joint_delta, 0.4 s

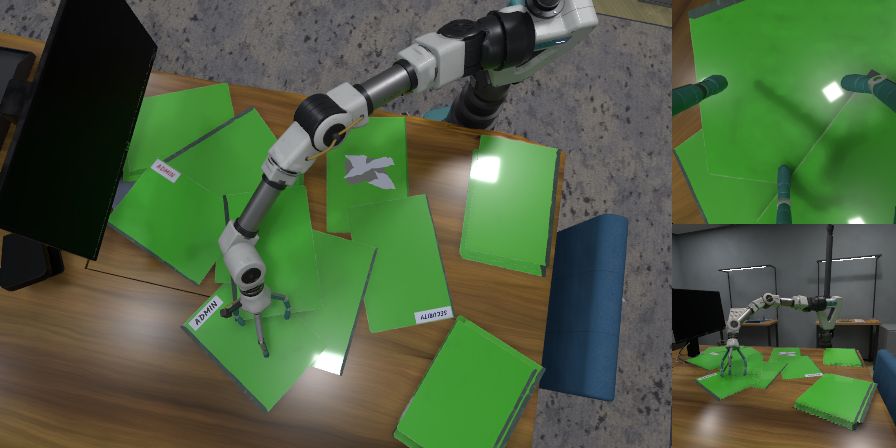R joints -50 111 -10 48 6 41 -69, 560 -824 38, 47 -6 -88, -88 7 -47, 126, tips 0 -69 200, 60 35 199, -60 35 199. Torso joints 261. Base. Camera 655 -659 1418, -24 6 -97, 23 97 1

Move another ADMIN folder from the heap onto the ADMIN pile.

R620473409549444465555501t500500500i499500500m500500500 B500500500
